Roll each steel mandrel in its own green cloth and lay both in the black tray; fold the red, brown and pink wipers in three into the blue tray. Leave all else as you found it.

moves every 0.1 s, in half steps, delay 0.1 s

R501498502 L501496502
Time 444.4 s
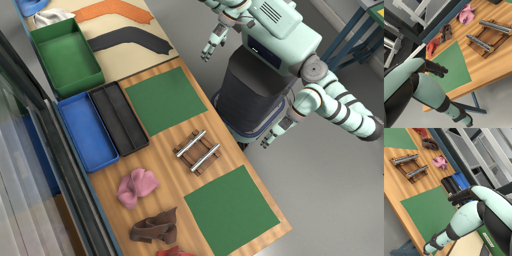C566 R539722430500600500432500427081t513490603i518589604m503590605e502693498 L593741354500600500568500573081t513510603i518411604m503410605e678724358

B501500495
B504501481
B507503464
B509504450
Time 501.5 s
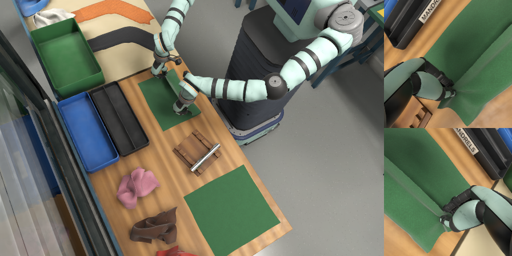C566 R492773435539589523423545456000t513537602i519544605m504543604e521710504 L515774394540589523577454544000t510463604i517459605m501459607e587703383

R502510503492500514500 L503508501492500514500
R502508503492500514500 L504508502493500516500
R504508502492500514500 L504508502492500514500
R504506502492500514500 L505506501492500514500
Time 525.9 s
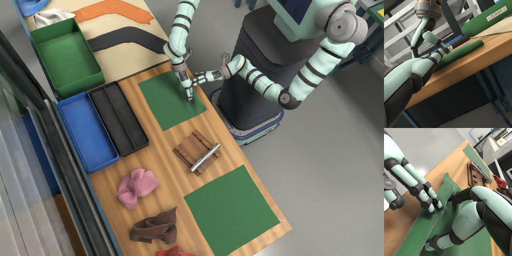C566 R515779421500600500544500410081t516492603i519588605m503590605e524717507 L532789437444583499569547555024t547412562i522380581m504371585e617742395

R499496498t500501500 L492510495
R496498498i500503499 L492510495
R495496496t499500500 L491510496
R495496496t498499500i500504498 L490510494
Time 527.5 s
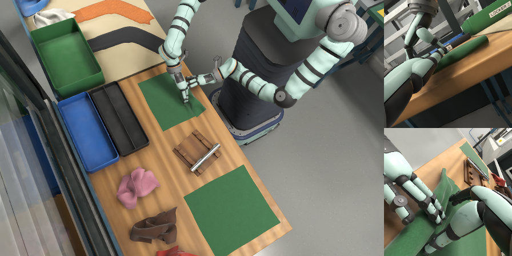C566 R511779418500600500544500410081t513489603i518589604m503590605e525716502 L523790433445583499569546555022t547412562i522380581m503375589e611739395

R496498498 L495512499m497512511
Lm498511510
Lm498511510
Lm498510509
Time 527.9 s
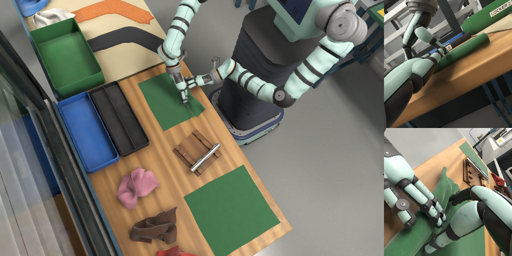C566 R510779417500600500544500410081t513489603i518589604m503590605e526715501 L522791432445583499569546555023t547412562i522380581m503374588e610738395

Lm498509509
hold
R498498501 L501510502m498509509
L498510501m498510510
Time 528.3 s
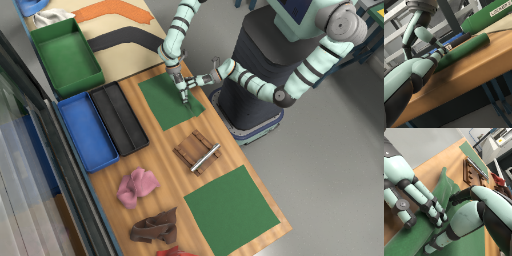C566 R510779417500600500544500410081t513489603i518589604m503590605e526715501 L522791432445584499569546555024t547412562i522380581m503372586e610738395

R497498499 L495510499m498510509
R496498498 L492510498
R495498496 L491510496
R493498497 L490508494m498508508
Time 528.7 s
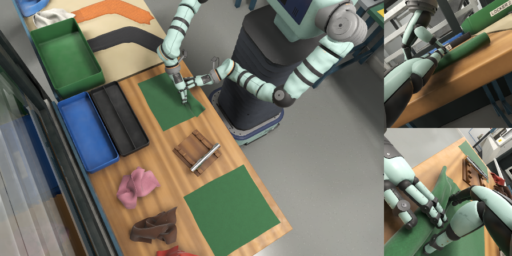C566 R509779417500600500544500410081t513489603i518589604m503590605e526715500 L521791432445584499569546556023t547412562i522380581m503374588e609738395

R495498499 L490508494m498508508
R495496499 L488508495m498506506
R493496497 L488508495m498505506
R492494495 L487508494m498505505
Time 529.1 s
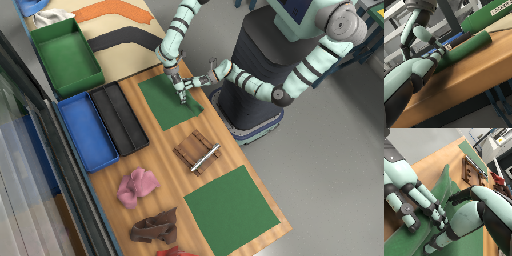C566 R508779416500600500544500410081t513489603i518589604m503590605e526714498 L518791430445584500570546556023t547412562i522380581m503374589e608737395

R492492495 L487508494m499505506
R490490494 L488510495
R488488495 L490508494e487492501
R488486495 L488510495m499509508e485490502
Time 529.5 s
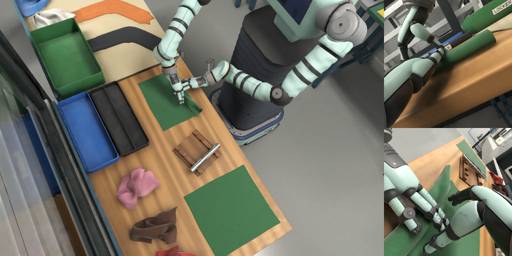C566 R506777415500600500544500410081t513489603i518589604m503590605e527713495 L515791429445584500569545556024t547412562i522380581m503372587e606736396

R485482495 L488510495m499506506
R484478496 L488510495m499504503
R485478498 L488508495m499503503
R486476499 L488506495m499502502
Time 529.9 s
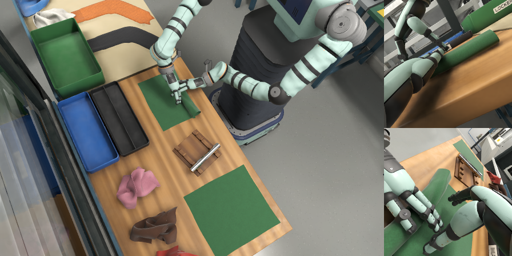C566 R502774414500600500544500410081t513489603i518589604m503590605e528710491 L512791427446584500570545556023t547412562i522380581m503374589e604735396

R488478503 L490506494
R489480504 L490506494m499501501
R489482504 L491506496
R493488504 L493506497t500501501m499500500
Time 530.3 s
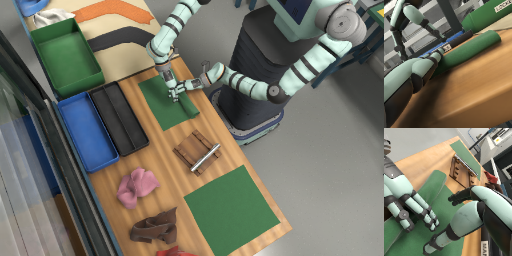C566 R499770414500600500544500410081t513489603i518589604m503590605e527707490 L510791426446584500570545556023t547412562i522380581m503374589e602734396

R497492502
Lm500499500
Lt499500501m500499499
Lt501501501
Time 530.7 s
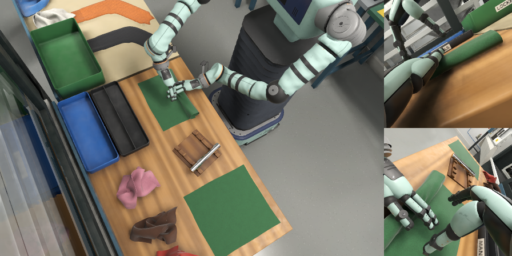C566 R498768414500600500544500410081t513489603i518589604m503590605e527706490 L509791425446584500570544556024t546413562i522380581m503372587e602733397

Lt500500501m500504504
Lm500504504
Lm500499499
Lm499498497
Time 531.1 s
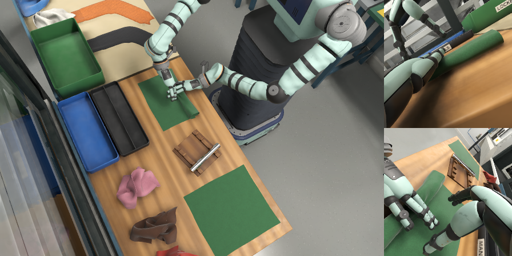C566 R498768414500600500544500410081t513489603i518589604m503590605e527706490 L509791425446584500570544556024t547413563i522380581m504374589e602733396

Lm499498497
Lt500500501m499500498
Lm499500498
Lt501501501m499500498
